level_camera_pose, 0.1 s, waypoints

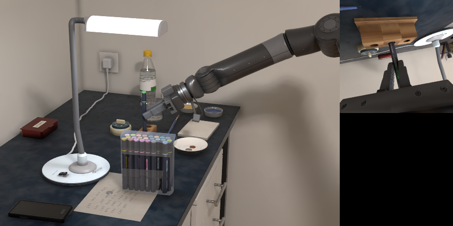R -66 607 1626, -86 50 -7, 8 0 -100, 12. Camera 710, 0 35 94, 100 -1 0
R484652657414550493508500400012

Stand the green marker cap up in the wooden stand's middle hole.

R483658656414550492509500400000
